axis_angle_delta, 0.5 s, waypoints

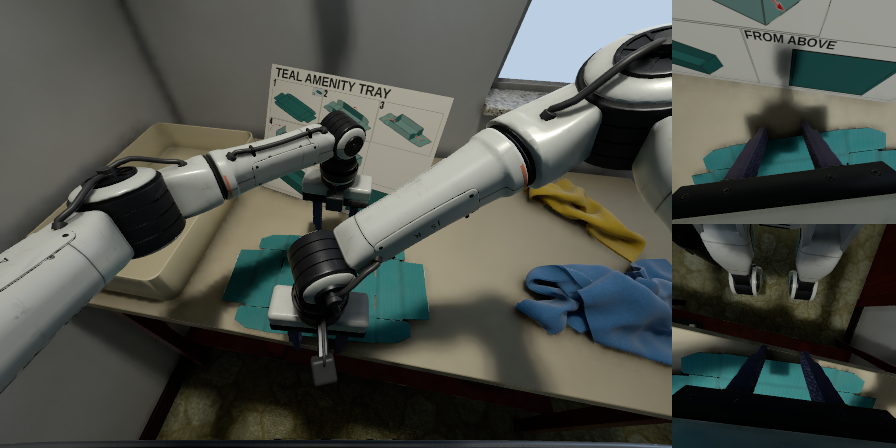R 290 32 15, -1 7 -100, 7 100 7, 60. L 540 6 15, 2 6 -100, -14 -99 -6, 60. Base. Head 0 50. Camera 146 0 520, 64 0 -77, 0 -100 0

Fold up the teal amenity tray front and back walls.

right position: 0.4 0.1 0.2; rotation: -0.87 -0.06 -0.49 4.2; gripper: 6.0
left position: -0.4 0.1 0.1; rotation: -0.84 0.22 0.50 4.1; gripper: 6.0
base: 0.0 0.0 0.0
